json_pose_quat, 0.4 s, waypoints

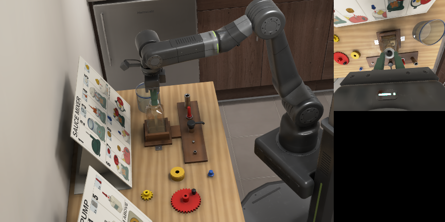R 277 486 173, 0 0 -100, 87 -48 0, 26. Base. Camera -933 1049 1278, 67 -34 -66, -50 -86 -7
{"arm": {"position": [0.277, 0.486, 0.173], "rotation": [0.002, -0.862, -0.508, -0.001], "gripper": 0.026}, "base": [0.000, 0.000, 0.000]}

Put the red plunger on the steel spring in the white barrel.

{"arm": {"position": [0.278, 0.430, 0.185], "rotation": [0.002, -0.816, -0.578, 0.000]}}
